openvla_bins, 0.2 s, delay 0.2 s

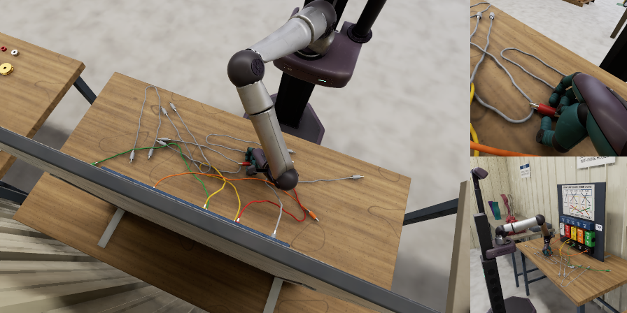R 43 31 1061, -47 34 81, -4 -93 37, 12, tips 18 28 106, 18 67 108, 7 43 74, -10 40 66, -21 39 59. Base. Camera 998, 0 -37 -93

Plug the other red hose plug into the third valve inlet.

128 128 128 128 128 128 16 128 132 128 128 124 128 128 128 128 128 128 128 128 128 128 128 128 128
